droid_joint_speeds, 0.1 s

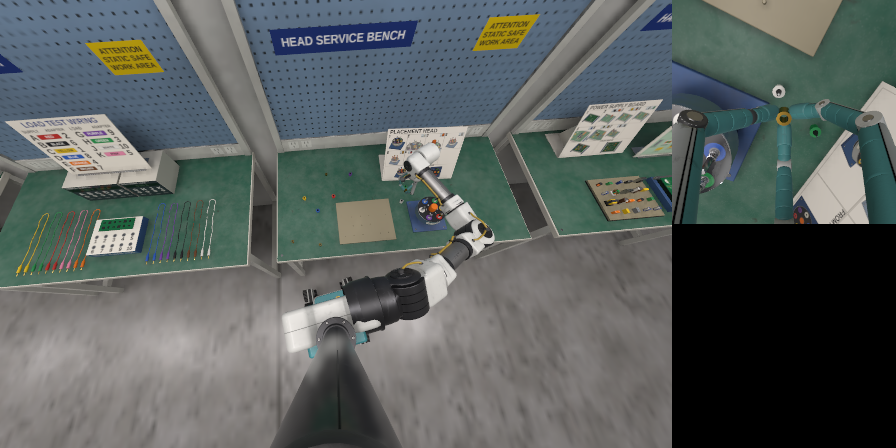R joints 30 65 -32 95 68 -91 32, 506 -537 136, 1 0 -100, 97 -25 1, 10, tips 0 -12 199, 11 6 199, -8 5 199. Torso joints 481. Base. Camera 30 -27 1180, 35 -9 -93, -26 -96 -1

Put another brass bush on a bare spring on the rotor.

[-0.30, 0.45, 0.19, -0.09, 0.35, 0.23, -0.43, 1.00, 0.000, 0.000, 0.000, 0.000, 0.000, 0.000, 0.000, 0.000, 0.000, 0.000, 0.000, 0.000, 0.00]
